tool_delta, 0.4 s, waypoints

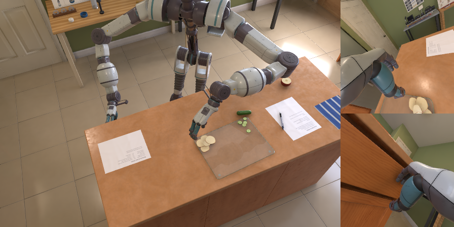R -489 1658 1146, -3 65 -76, -4 -76 -64, 75, tips 21 11 153, 30 105 155, 6 106 155. L 92 1295 865, -11 98 -14, 59 17 78, 75, tips 21 -10 153, 30 -106 155, 6 -106 155. Base. Camera 1681, -4 79 61, 100 5 0

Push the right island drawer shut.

R505506507500500500501t500499500i501501499m500500500 L500500500500500500501t500500500i500500500m500500500 B500500500
